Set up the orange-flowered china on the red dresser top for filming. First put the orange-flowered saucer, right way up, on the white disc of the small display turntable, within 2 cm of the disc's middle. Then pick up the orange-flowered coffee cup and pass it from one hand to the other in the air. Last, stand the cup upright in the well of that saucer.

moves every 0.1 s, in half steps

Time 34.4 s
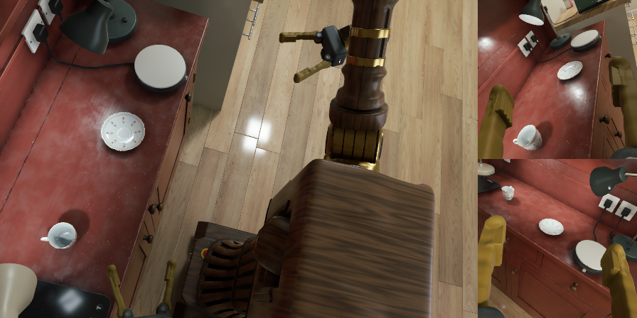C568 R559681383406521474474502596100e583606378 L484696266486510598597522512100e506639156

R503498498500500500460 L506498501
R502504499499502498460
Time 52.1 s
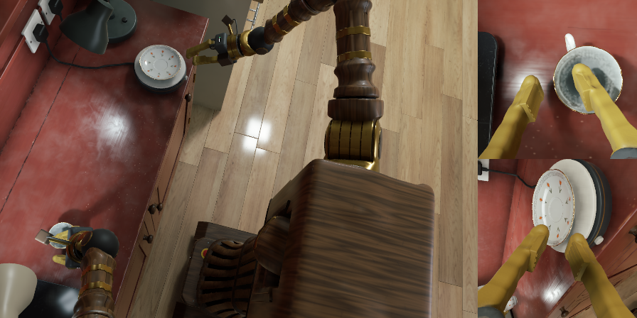C568 R504735414417555504555583497020e585636398 L431749278443582507497489599025e485653219

L508498497
hold
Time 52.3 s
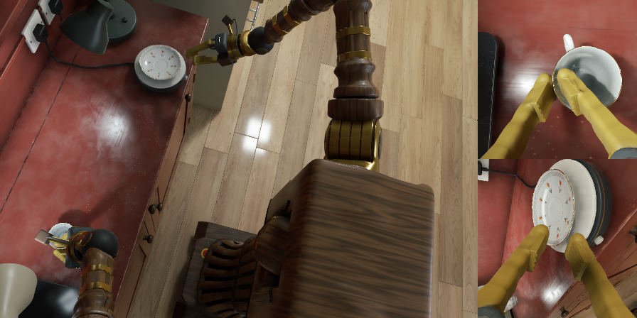C568 R504735414417555504555583497020e585636398 L431749278443582507497489599003e485653219

hold
L505496497
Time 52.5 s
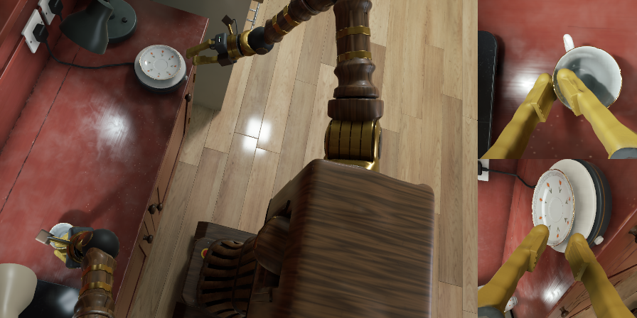C568 R504735414417555504555583497020e585636398 L431749278443582507497489599003e485653219

L503486498
L503474498
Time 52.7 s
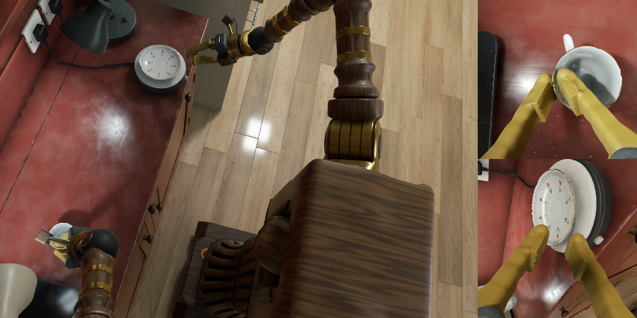C568 R504735414417555504555583497020e585636398 L431748277443582507497489599003e485652218

L505454497
L506440498
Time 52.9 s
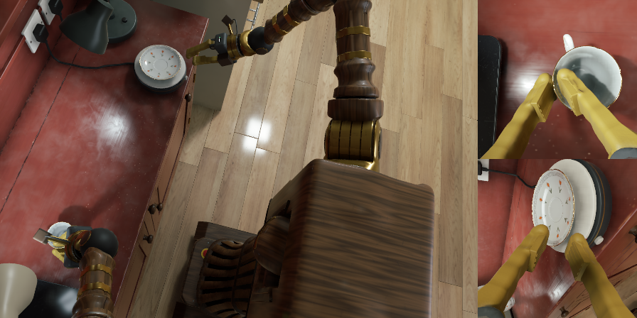C568 R504735414417555504555583497020e585636398 L431745278443582507497489599003e486650218

L506442498
L506454498
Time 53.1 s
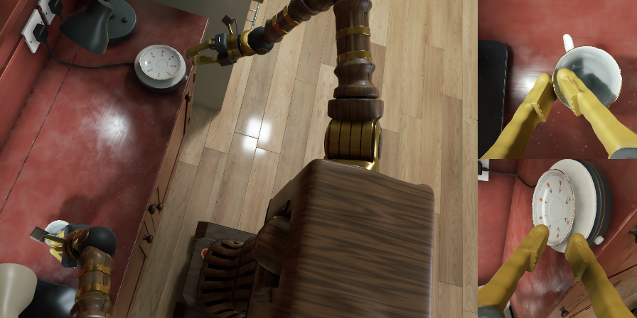C568 R504735414417555504555583497020e585636398 L431739278443582507497489599003e486646216

L505474497
hold
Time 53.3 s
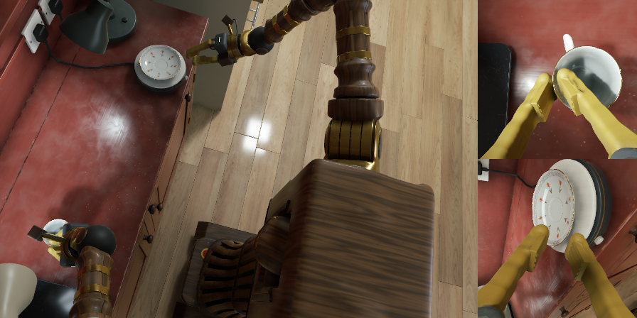C568 R504735414417555504555583497020e585636398 L431736278443582507497489599003e487644216

hold
hold
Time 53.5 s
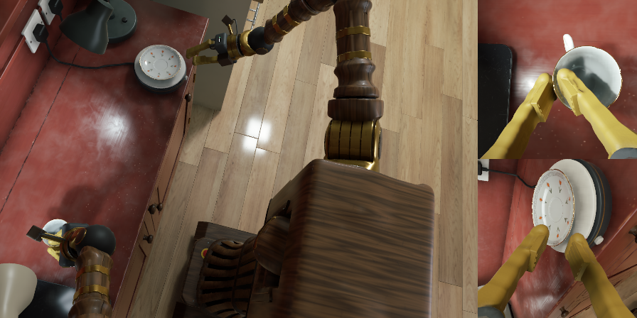C568 R504735414417555504555583497020e585636398 L431736277443582507497489599003e487644216

R502496492503496501510 L507496503500504500500
R500494486507492503500 L510494508500510500500
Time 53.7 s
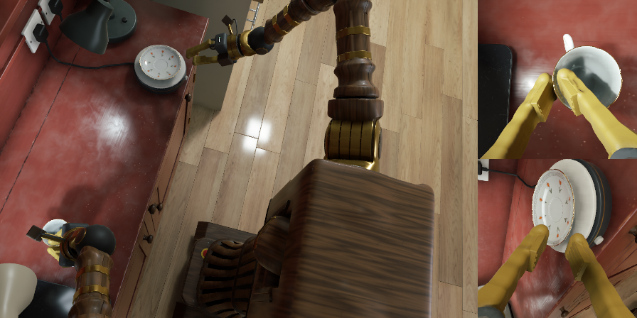C568 R504735413417555504555583498024e585636398 L431736278443582507497489599003e487644216

R496490476509484506500 L516488516500518500500
R493486468513478508500 L521484524500524500500
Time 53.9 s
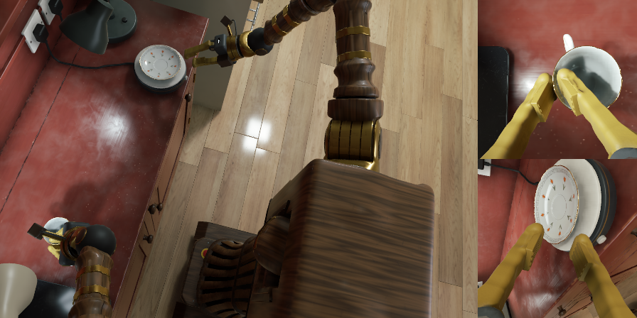C568 R503734412416554502554584502030e585636398 L432735279444582510502489599003e487643215

R489484459517470511500 L527478533500532500500
R488482453519466511500 L530476538500538500500
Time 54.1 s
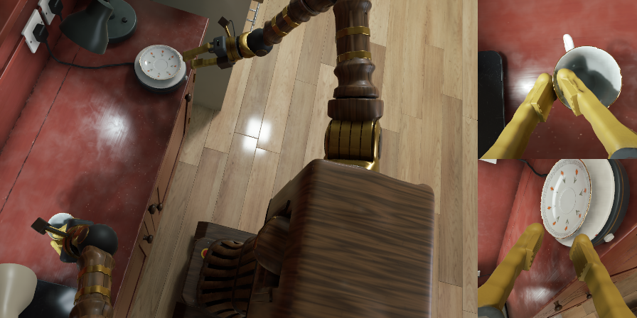C568 R502733409414552498551585511030e585637398 L434734282445582515511489599003e487642215

R487480451521464513500 L530474538500540500500
R487480448521462513500 L531474539500542500500
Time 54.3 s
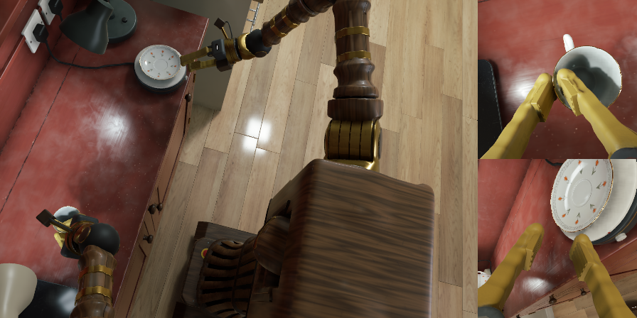C568 R500732405413549492546586522030e585637398 L436731286447582522524489597003e487640214

R487478448522462514500 L531476539500542500500
R487480448522462514500 L532478541499542498500
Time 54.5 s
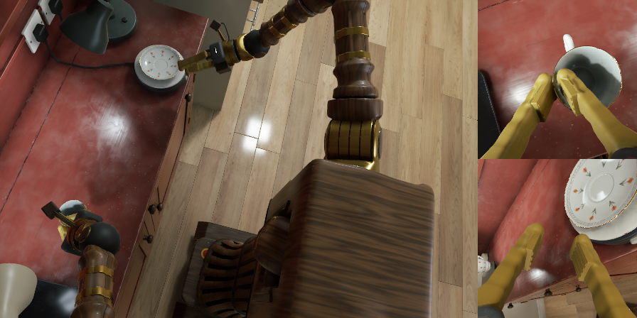C568 R498730400413546485540586532030e584637398 L438729289451582529536489593003e488639213

R486480450522462514500 L534484540501542497500
R487480451521464513500 L535488542502542499500
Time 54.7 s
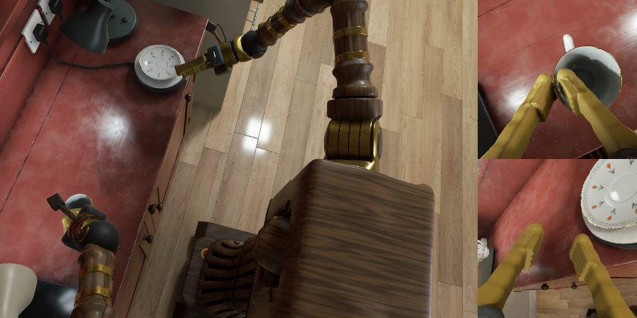C568 R496729396413543477531585542030e584638398 L441727293455583534548489587003e488638214

R487478451521464513500 L534492540500542500500
R488478450521462513500 L534494540500542500500
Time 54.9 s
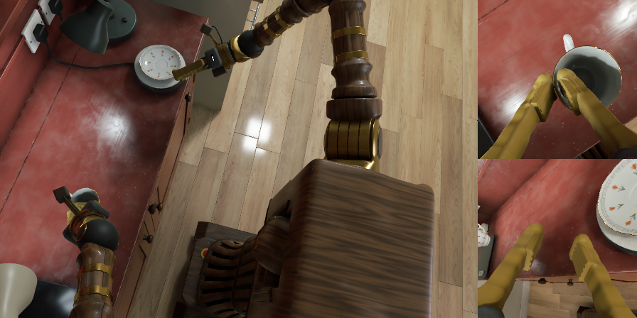C568 R494727391414542471523583551030e582638398 L443727297460582540559489580003e488638214

R488480450521462513500 L535494539500542500500
R487482451521462513500 L535494539500542500500
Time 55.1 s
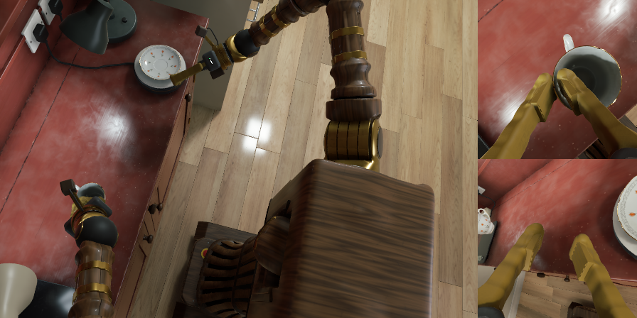C568 R493726387416540463513580558030e580637397 L446726301466583545569489572003e488639214

R488482450521464513500 L534494540501542502500
R490482452523464513500 L534492540503542501500
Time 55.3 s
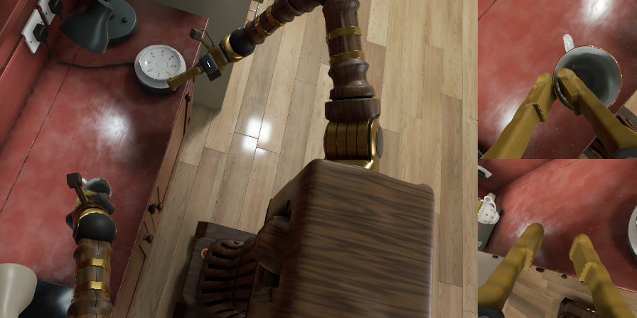C568 R491724382419540456503576564030e578637397 L448726305472583549578489562003e487640215

R490480452522464514500 L534494540502542499500
R488480453522464514500 L533492538500540500500
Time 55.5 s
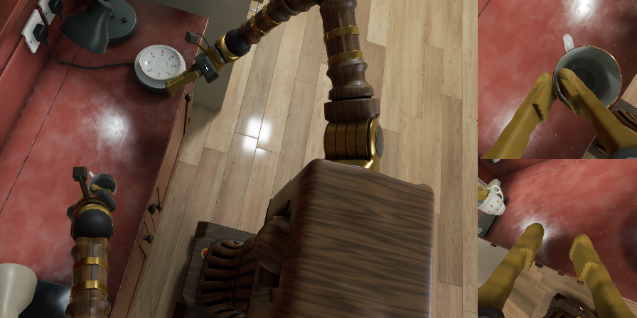C568 R490723378423540450492572569030e575636396 L450725308479582553585489551003e486644214

R488480453521462513500 L530494535501538502500
R489482455522464512500 L527494530501534502500
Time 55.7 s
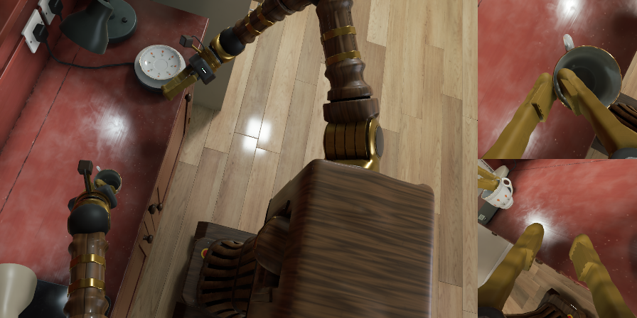C568 R488721374427540444481566572030e572635395 L453725312486583555591489541003e485648214

R490482452522464512500 L523496523501526502500
R488484453521464513500 L517496515500516500500
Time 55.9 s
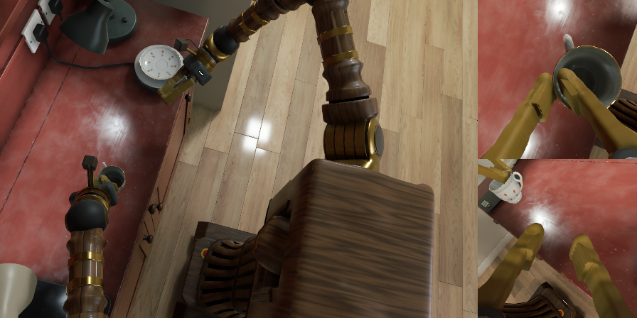C568 R487720369433541439470560574030e569633393 L454725314491582556594489532003e485652215

R488486453521462513500 L513496508500508500500
R489488455522464514500
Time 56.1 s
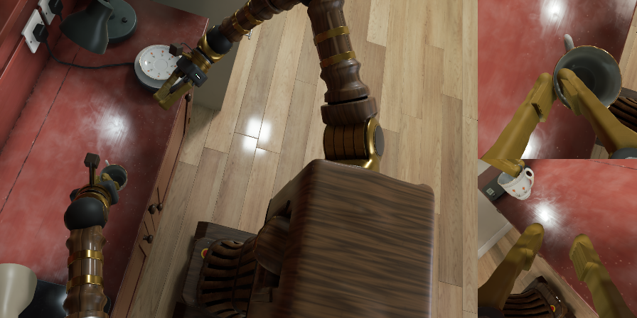C568 R485719365438543434459554573030e565632392 L455725315493582556595488529003e485653215

R488488453523464513500
R491490453523464513500
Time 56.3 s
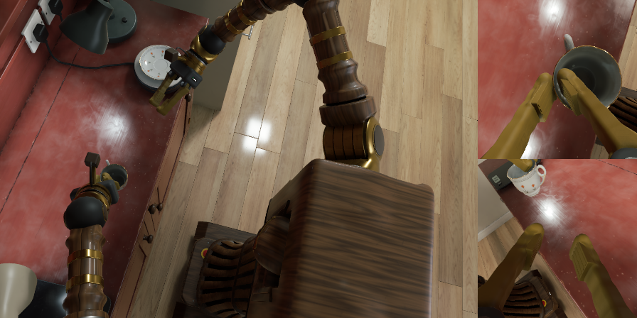C568 R483718361444545430449547572030e562631390 L455725315493582556595488529003e485653215

R489490455521464513500
R489490455521464513500
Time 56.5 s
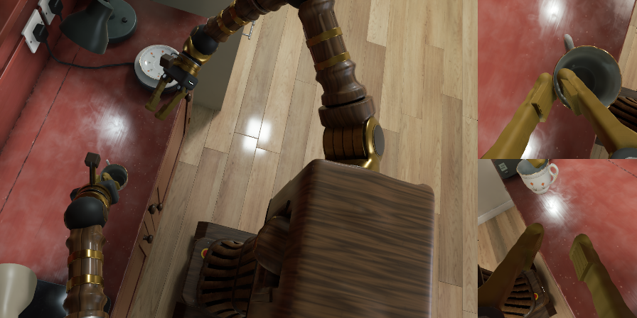C568 R482718357450548428439540568030e558629387 L455725315493582556595488529003e485653215

R489490455521464513500
R488490453522464514500
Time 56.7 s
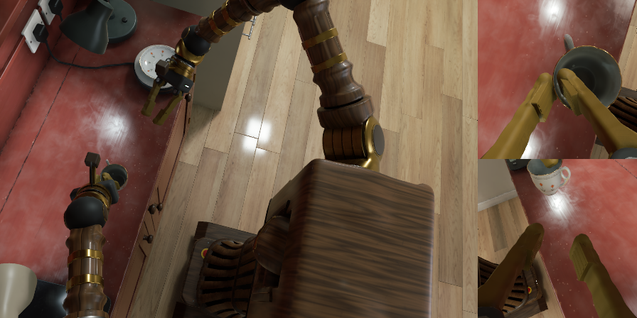C568 R481717353457551425430533563030e555628384 L455725315493582556595488529003e485653215

R489492455523464513500
R489492455523464513500
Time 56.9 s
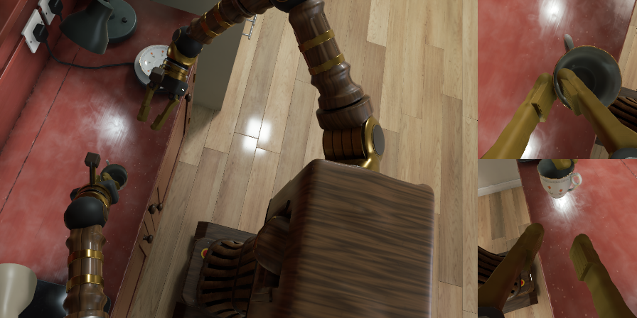C568 R479716348463554424422526557030e551627381 L455725315493582556595488529003e485653215

R487492456522464512500
R487492456521464513500
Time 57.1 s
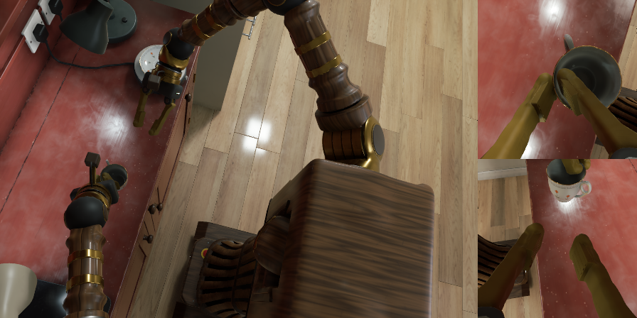C568 R478716344470558425415519549030e547625378 L455725315493582556595488529003e485653215

R487492456521464513500
R489492455522464514500
